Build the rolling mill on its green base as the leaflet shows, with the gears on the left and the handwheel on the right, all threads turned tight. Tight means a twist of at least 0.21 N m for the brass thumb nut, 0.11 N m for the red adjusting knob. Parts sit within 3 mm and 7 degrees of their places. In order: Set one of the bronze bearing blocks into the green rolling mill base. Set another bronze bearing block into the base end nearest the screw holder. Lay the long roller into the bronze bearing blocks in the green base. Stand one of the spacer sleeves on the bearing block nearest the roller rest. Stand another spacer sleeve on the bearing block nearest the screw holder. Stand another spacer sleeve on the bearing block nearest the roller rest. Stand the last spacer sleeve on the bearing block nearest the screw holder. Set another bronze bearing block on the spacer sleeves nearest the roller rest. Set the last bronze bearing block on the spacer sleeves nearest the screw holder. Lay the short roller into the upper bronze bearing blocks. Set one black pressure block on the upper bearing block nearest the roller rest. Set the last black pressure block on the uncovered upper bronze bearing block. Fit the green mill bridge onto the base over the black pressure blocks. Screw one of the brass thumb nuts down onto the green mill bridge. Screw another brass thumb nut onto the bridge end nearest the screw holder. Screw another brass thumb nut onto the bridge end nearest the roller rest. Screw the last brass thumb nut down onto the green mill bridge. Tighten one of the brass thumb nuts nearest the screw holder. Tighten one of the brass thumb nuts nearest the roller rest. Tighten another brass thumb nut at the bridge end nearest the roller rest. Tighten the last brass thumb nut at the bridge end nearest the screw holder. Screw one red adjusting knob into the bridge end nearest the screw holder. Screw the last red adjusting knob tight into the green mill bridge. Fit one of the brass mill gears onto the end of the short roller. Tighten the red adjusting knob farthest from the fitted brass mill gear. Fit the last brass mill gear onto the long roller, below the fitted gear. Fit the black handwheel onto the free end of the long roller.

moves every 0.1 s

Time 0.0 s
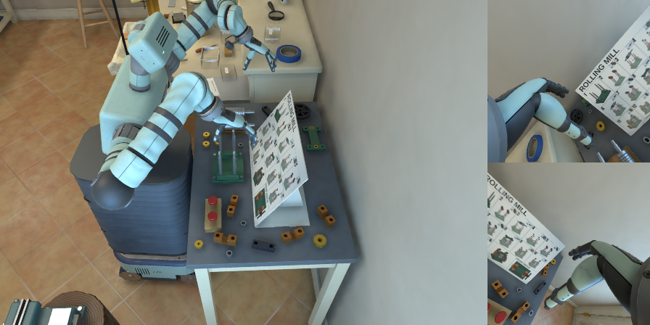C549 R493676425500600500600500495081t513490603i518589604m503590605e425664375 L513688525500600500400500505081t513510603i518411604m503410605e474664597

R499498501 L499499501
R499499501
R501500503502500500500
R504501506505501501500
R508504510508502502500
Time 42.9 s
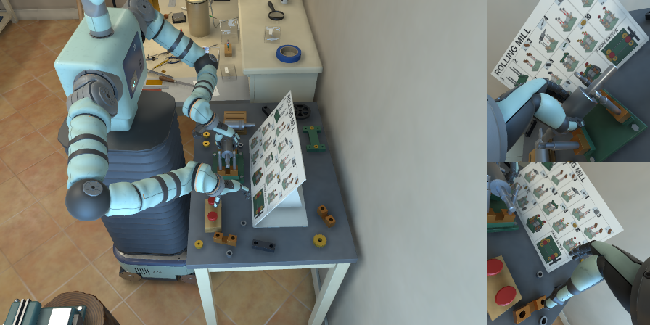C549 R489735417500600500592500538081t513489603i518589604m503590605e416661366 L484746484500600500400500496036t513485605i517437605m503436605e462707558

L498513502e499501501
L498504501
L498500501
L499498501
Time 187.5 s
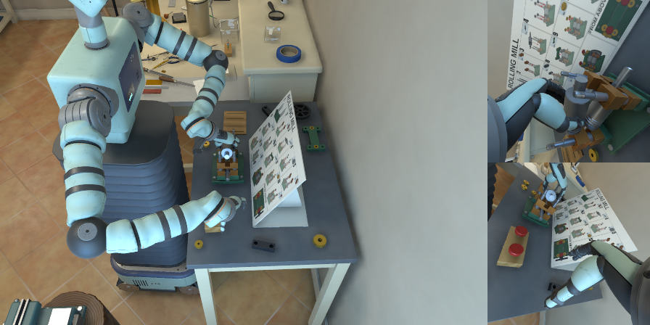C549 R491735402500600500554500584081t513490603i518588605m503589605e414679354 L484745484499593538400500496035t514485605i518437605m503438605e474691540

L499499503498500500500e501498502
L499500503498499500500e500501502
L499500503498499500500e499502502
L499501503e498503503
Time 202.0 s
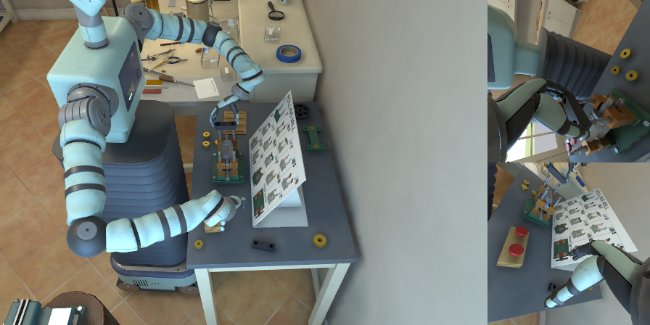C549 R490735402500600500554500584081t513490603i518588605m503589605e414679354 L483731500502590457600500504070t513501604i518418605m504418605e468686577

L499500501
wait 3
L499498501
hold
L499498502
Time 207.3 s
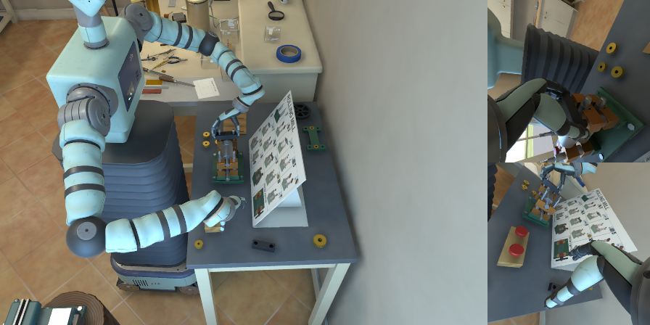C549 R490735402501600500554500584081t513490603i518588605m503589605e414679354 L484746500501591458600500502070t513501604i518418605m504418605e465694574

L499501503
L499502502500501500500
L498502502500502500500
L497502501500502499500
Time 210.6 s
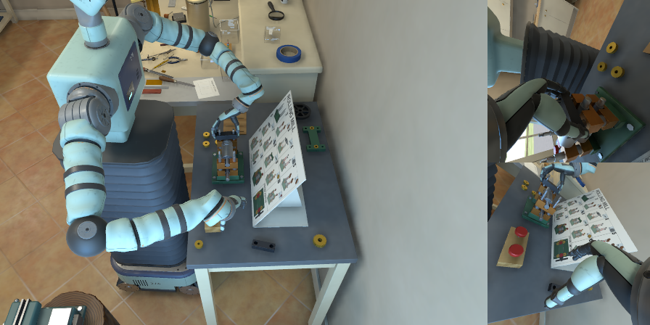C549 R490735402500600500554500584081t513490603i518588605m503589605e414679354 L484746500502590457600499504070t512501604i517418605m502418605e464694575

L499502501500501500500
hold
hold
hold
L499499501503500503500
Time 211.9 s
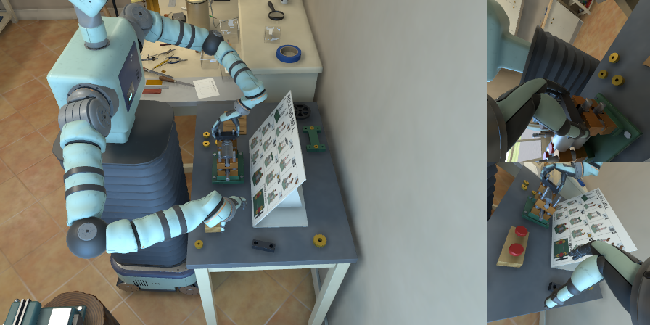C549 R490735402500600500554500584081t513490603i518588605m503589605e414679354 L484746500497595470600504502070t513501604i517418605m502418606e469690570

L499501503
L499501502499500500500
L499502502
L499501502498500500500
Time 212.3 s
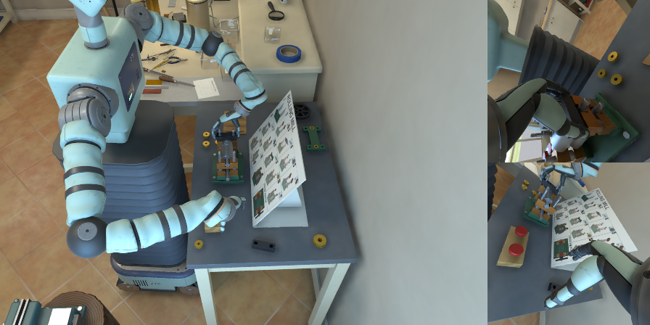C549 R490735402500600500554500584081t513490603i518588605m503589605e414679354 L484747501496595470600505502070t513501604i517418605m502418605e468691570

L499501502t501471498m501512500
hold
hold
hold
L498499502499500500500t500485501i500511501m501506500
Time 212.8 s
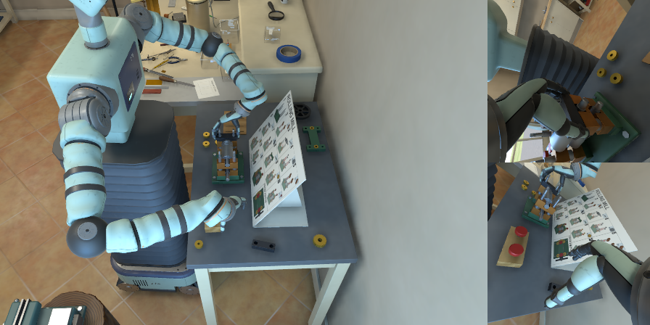C549 R491735402500600500554500584081t513490603i518588605m503589605e414679354 L484748500497595468600505503070t513501604i517418605m503418606e468692570

Lt500501500i499500500m500501500
Li500499500m500499500
L499498501t500501500i500498500m500498500
Lt500501500i500497500m500498500
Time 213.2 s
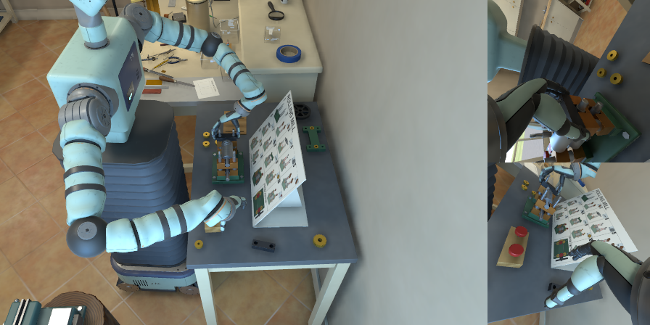C549 R490735402500600500554500584081t513490603i518588605m503589605e414679354 L483748501496595468600505503075t513504604i517416605m503416606e468692570

Lt500502500i500497500m500497500
Lt500508499i500495499m500495500
Lt500507499i501497499
Lt500504499
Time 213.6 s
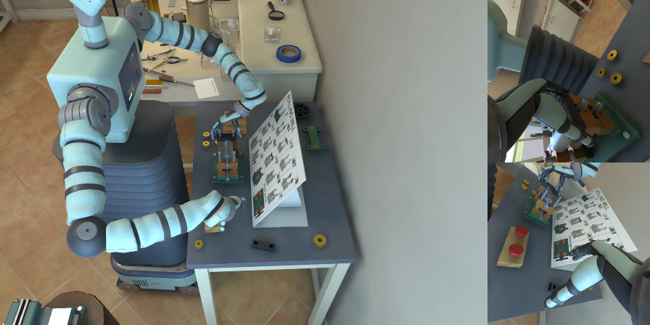C549 R490735402500600500554500584081t513490603i518588605m503589605e414679354 L483748501496595468600505503081t513510603i517411604m503411606e468692570

Lm501499500
Li500499500
hold
hold
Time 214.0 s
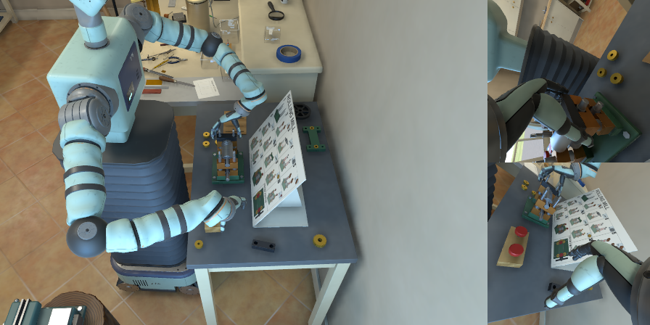C549 R490735402500600500554500584081t513490603i518588605m503589605e414679354 L483748501496595468600505503081t513511603i518410604m503411606e468692570

hold
R508509500498513499500 L499481501
R519521498497527499500 L499463502500498500500
R527530498497534498500e508528512 L500456506502490501500
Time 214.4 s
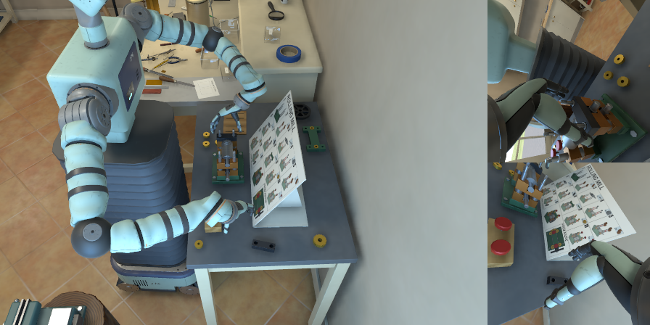C549 R496742401500600497574502567081t513490603i518588605m503589605e415681355 L483737501498595468600504506081t513511603i518411604m503411606e469688573

R533536499496539496500e512543522 L502457510503479503500
R534536501494540495500e513552531 L504466516504468504500
R531531502492539494500 L505476521505460506500
R524523502490535496500 L506479524504456507500
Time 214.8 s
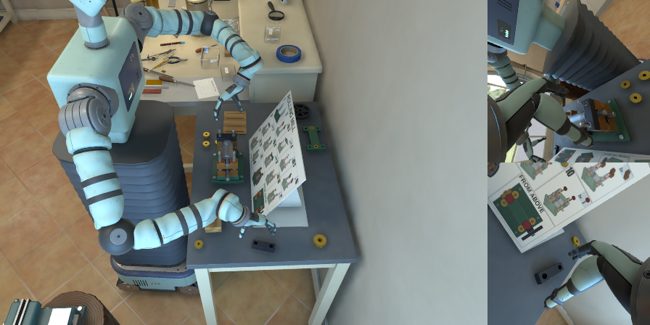C549 R509757400502599489598501521081t513490603i518588605m503589605e420702367 L486725507505597475587508548081t513511603i518411604m503411606e465679587

R518516502489530498500 L507478526504456507500e474479539
R513513502490525499500 L509475529504456506500e473473536
R509510501492519500500 L511472531504456506500e471469533
R505508500495512500500 L512470531505457506500e473465527
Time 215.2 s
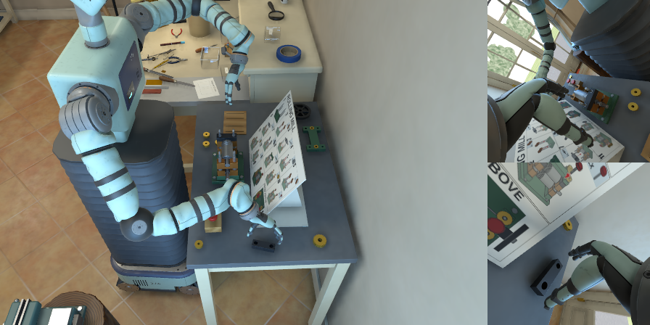C549 R516764401495597476598500481081t513490603i518588605m503589605e427713382 L491713522509599489527508596081t513511603i518411604m503411606e452667603

R502506500497506500500 L512470530506459506500e475464521
R501503499 L511475526505463506500e479468515
R500500499500500500500 L509480521503468506500e485474509
Re501501499 L507485516502474505500
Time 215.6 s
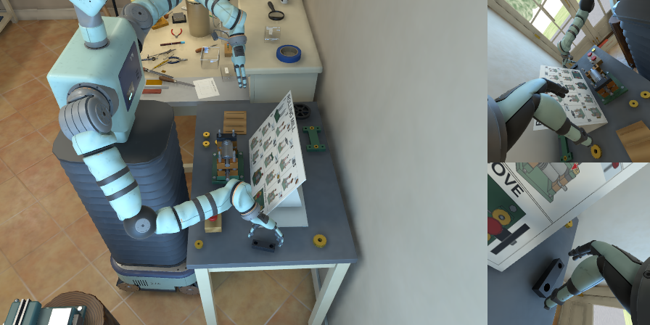C549 R516765400494596474597500478081t513490603i518588605m503589605e429715385 L495704533504600498478502598081t513511603i518411604m503411606e443653610

L506488512501480504500
L504491509501486502500
L501495505501491501500
hold
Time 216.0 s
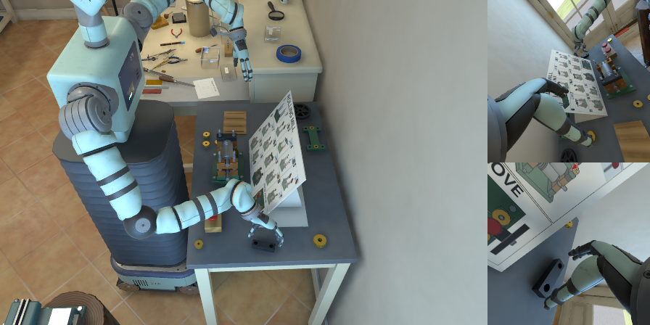C549 R516765400494596474598500478081t513490603i518588605m503589605e429714385 L497700537500600500455500589081t513511603i518411604m503411606e440648612

L499498500500499500500
L499499500
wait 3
L498498499
hold
L499499499
L499499499
hold
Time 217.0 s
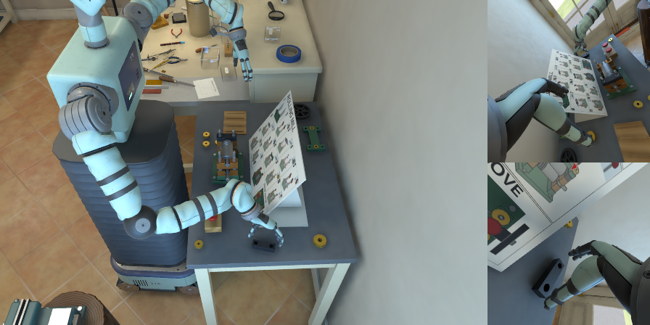C549 R516765400494596474598500478081t513490603i518588605m503589605e429714385 L497700537500600500455500589081t513511603i518411604m503411606e439648612

hold
R498511499
R497521499
R498518499
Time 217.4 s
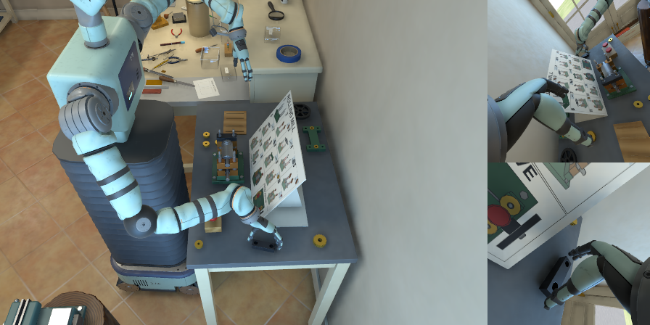C549 R516770400494596474598501478081t513490603i518588605m503589605e429715386 L497700537500600500455500589081t513511603i518411604m503411606e439648612

R499511500
R499504500
R499500500
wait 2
Rt500502501i500497501m500498500
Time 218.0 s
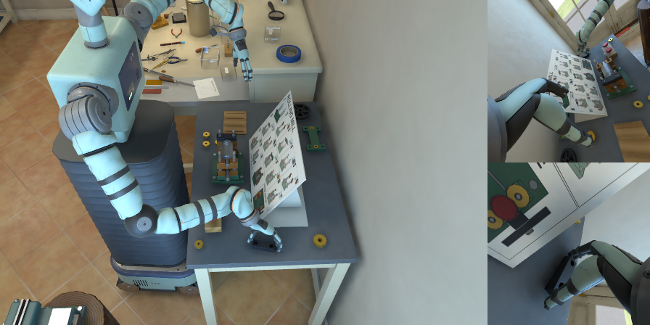C549 R516774400494596474598500478081t513490603i518588605m503589605e429716387 L497700537500600500455500589081t513511603i518411604m503411606e439648612

Rt500504501i500495501m500495500
Rt500505501
Ri500501500m500495500
Rt500501501i500503499m500495500
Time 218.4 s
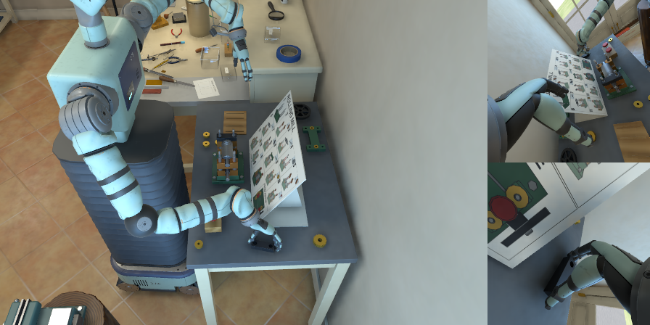C549 R516773400494596474598500478081t512491603i518584606m503584605e429716387 L497700537500600500455500589081t513511603i518411604m503411606e439648612

Rm500495500
Rm500495500
Rm500501500
Rt500511503i500495502m500498500
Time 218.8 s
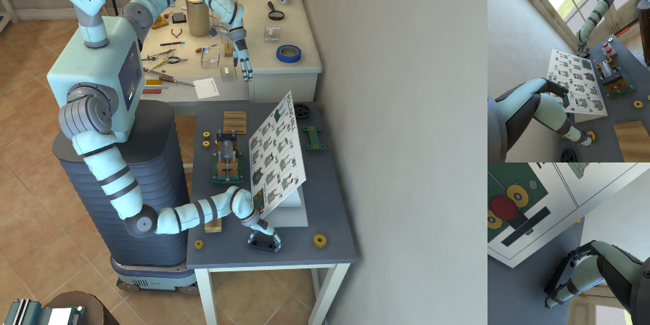C549 R516774400494596474598500478079t512491604i518585605m503580605e429716387 L497700537500600500455500589081t513511603i518411604m503411606e439648612

Rt500523504i500488503m500494500
Rt501530503i499483503m500490500
hold
Ri500483502m500487499
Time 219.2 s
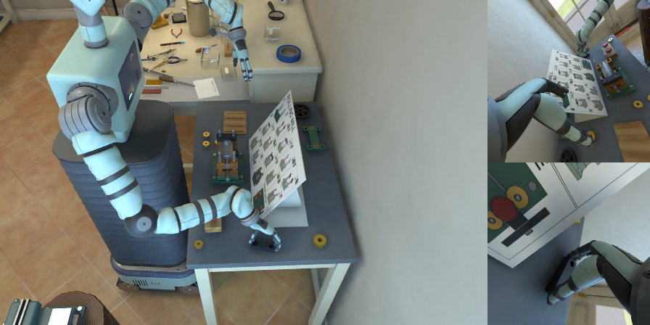C549 R516773400494596474598500478073t511496605i517582606m503581606e429716387 L497700537500600500455500589081t513511603i518411604m503411606e439648612

hold
Rt502527502
R499498500
R496487501500500499500
R492475504
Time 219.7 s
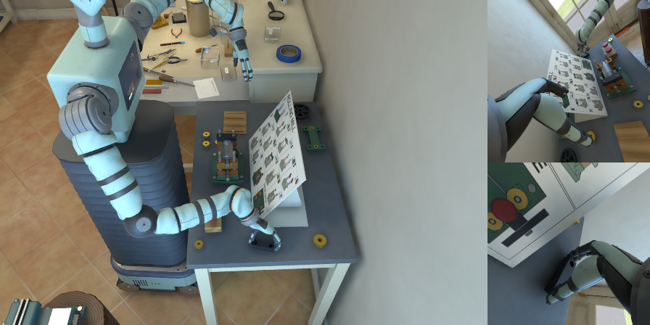C549 R515772401494597475598500478073t513496605i518581607m503580605e428716386 L497700537500600500455500589081t513511603i518411604m503411606e439648612

R483466512499501498500
R474461521498500497500e483506498
R470459530498498496500e483509502
R469460536497497496500e485512510
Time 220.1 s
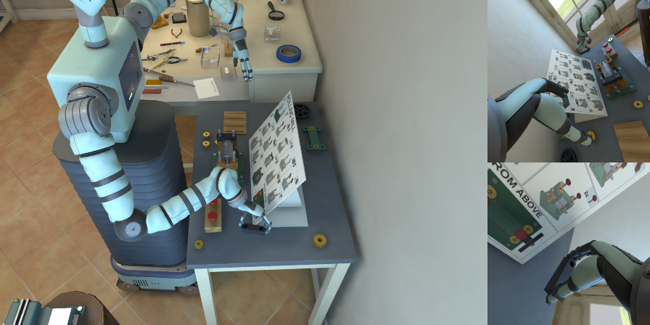C549 R506756409499596473598495479073t513496605i518581607m503580605e421718385 L497700537500600500455500589081t513511603i518411604m503411606e439648612

R471463542497495496500e490513517
R475466546498493496500e495513521
R478469550499491496500
R481472553499490497500
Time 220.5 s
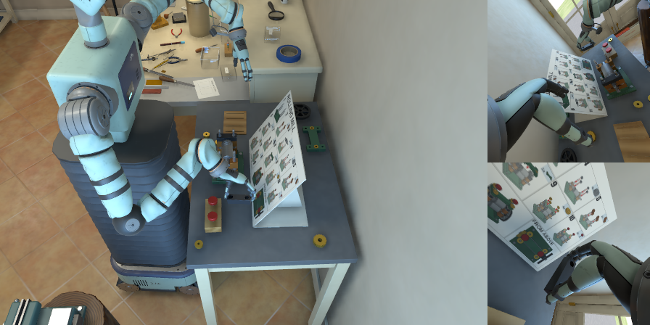C549 R495741429508595471599488490073t513496605i518581607m503580605e418724394 L497700537500600500455500589081t513511603i518411604m503411606e440648612

R484474554499491499500
R486475555500492502500t499527502i499486502e512511549
R487478554501494504500e512508555
R488481552502496506500e508505560
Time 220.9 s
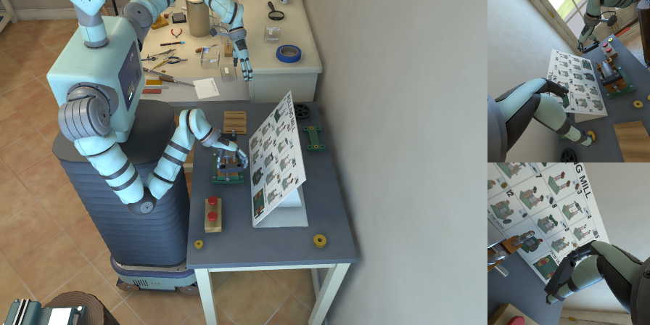C549 R489732451511595471599489501073t513496605i518582606m503580605e422729415 L497700537500600500455500589081t513511603i518411604m503411606e440648612

R490485545502498506500
R492491537501499506500e504497543
R494499526501500505500e506496522
R496505516501500503500e507497506
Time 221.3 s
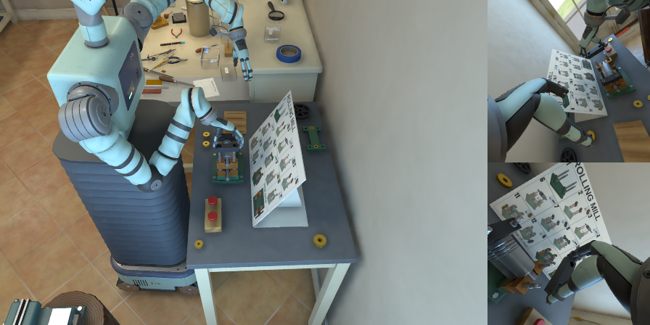C549 R485728470503596473600498503073t512496605i517582606m503580605e424728434 L497700537500600500455500589081t513511603i518411604m503411606e440648612

R498506507501500502500e506498498
R499504501e505499495
R498501499
R498499499
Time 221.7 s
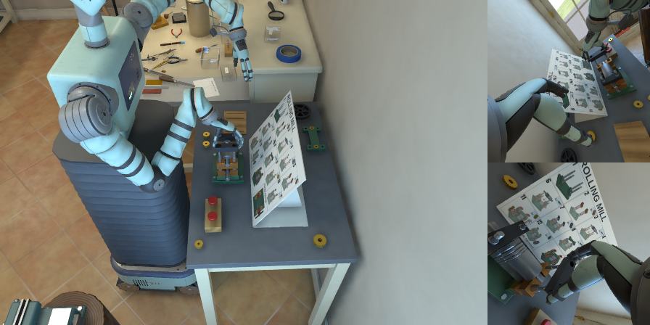C549 R485731473500596474600501503073t512496605i517582606m503580605e425728433 L497700537500600500455500589081t513511603i518411604m503411606e440648612

hold
R499499499t499526502i500485502
hold
hold
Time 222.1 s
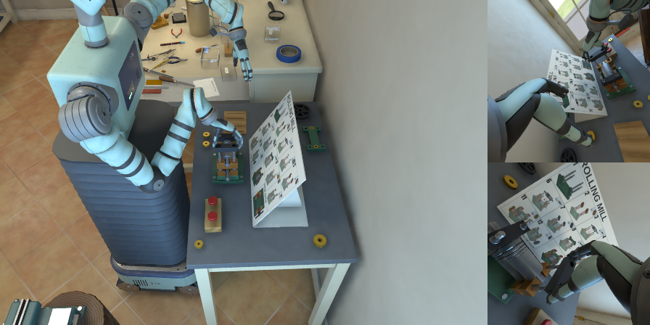C549 R485731473500597474600501503073t512496605i518582607m503580605e425728432 L497700537500600500455500589081t513511603i518411604m503411606e440648612

hold
hold
R499498498503500499500
R499498497506500499500
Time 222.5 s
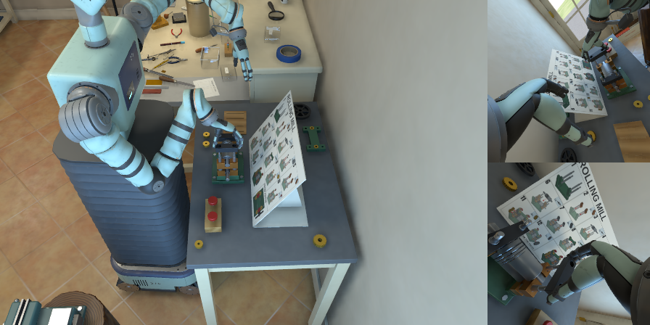C549 R485731473501597477600500503073t512496605i518582607m503580605e425728431 L497700537500600500455500589081t513511603i518411604m503411606e440648612

R499502497505500500500
R499506498
R499510499
R499512500
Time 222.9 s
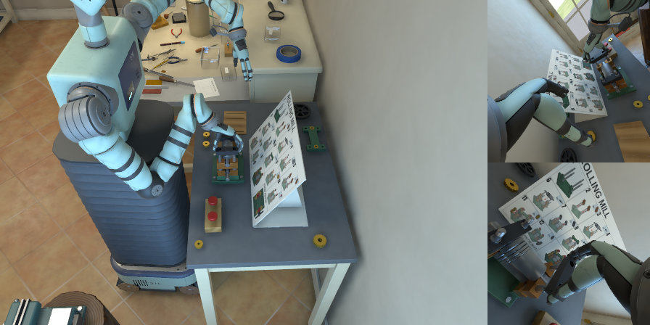C549 R485735472500598480600500503073t512496605i518582607m503580605e425729427 L497700537500600500455500589081t513511603i518411604m503411606e440648612

R499510499
R498508499
R498506499
R499504499
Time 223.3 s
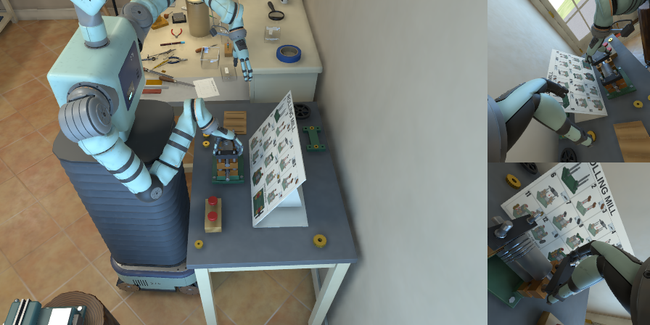C549 R485740472500598480600500503073t512496605i518582607m503580605e425729424 L497700537500600500455500589081t513511603i518411604m503411606e440648612

R499502499e504499495
R499501500
R499500500
hold
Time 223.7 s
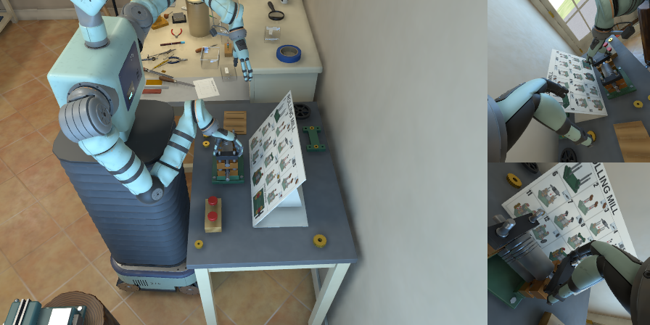C549 R485741473500598480600500503073t511496605i518581607m503580605e426728423 L497700537500600500455500589081t513511603i518411604m503411606e440648612

R499498499
hold
R499499499
R499505499
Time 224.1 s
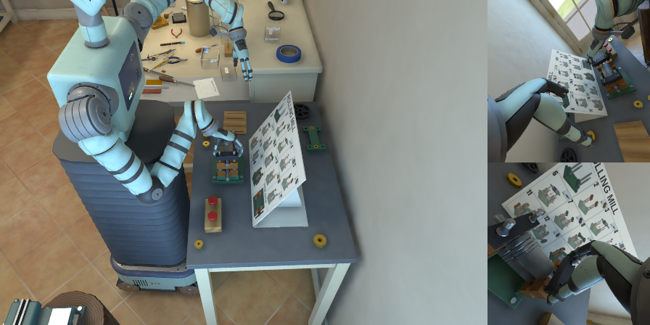C549 R485741472501598480600500503073t511496605i518582607m503580605e426728422 L497700537500600500455500589081t513511603i518411604m503411606e439648612

R499511499
R499509499
R499504499
hold
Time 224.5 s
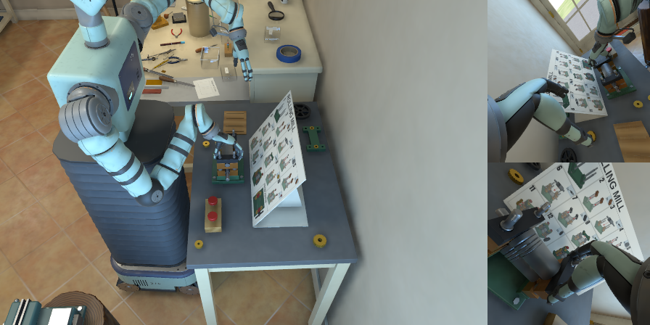C549 R485745472501598480600500503073t511496605i518581607m503580605e426728420 L497700537500600500455500589081t513511603i518411604m503411606e440648612

hold
R499500499t501519502i500490501m501491500
Rt500506501i500496500m500497500
Rt500499500i500501500m500501500
Ri500502500m500501500
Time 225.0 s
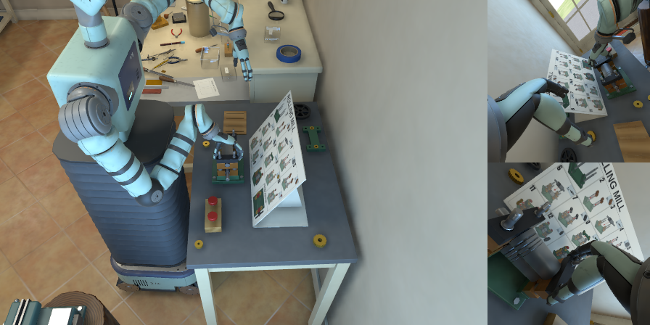C549 R485745472501598480600500503075t511494604i518582606m503581605e426728420 L497700537500600500455500589081t513511603i518411604m503411606e440648612

Rt500499500i500502500m500502500
Rt500499500m500502500
Rm500503500
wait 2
Rt501500500
Ri500499500
hold
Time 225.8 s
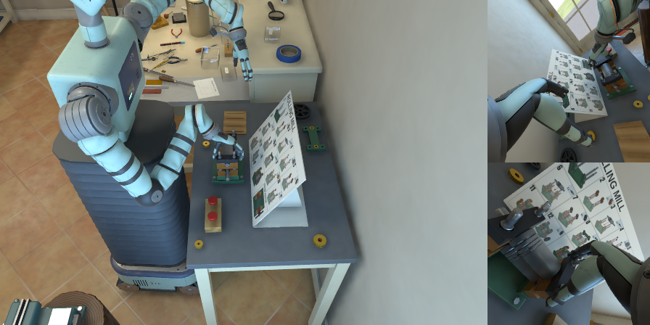C549 R485745472501598480600500503081t511492604i518584606m503585605e426728420 L497700537500600500455500589081t513511603i518411604m503411606e440648612

Ri500499500
hold
hold
Ri500501500
hold
hold
hold
Ri500499500
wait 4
Rt500499500i500503500m500505500
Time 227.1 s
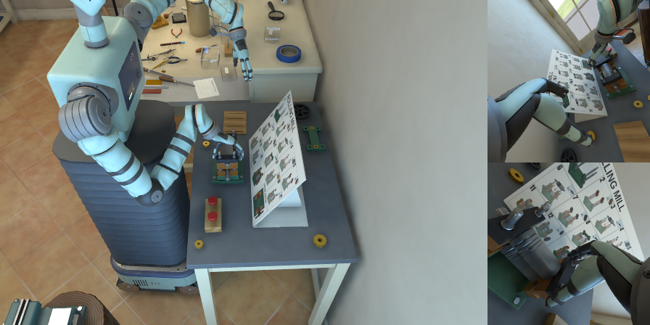C549 R485746472500598480600500503080t512492604i518584606m503585605e426728420 L497700537500600500455500589081t513511603i518411604m503411606e440648612

Ri500504499
Rt501498500i500503499
Ri500502499
R499497499
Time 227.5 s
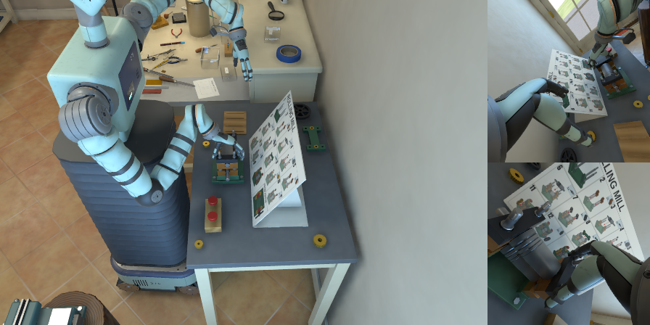C549 R485746472500598480600500503081t512490603i518586605m503590605e426728420 L497700537500600500455500589081t513511603i518411604m503411606e440648612

R499484499i500503499
R499466499500499500500
R500455490503495500500e502499513
R502451478506490501500e504498501
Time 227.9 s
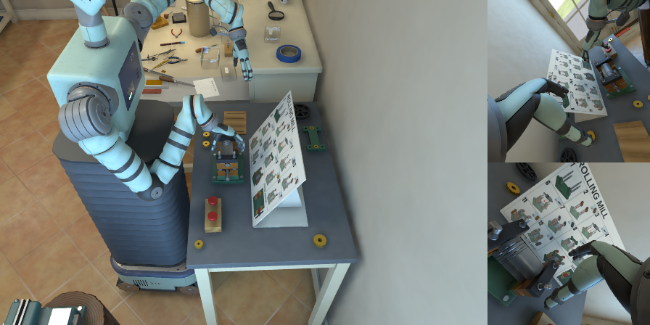C549 R485730469501599483600500509081t513490603i518588605m503590605e425729425 L497700537500600500455500589081t513511603i518411604m503411606e440648612

R506457461511486502500e508496478
R510465447516484503500e515488442
R511467442516486503500e514482434
R509466442513490502500
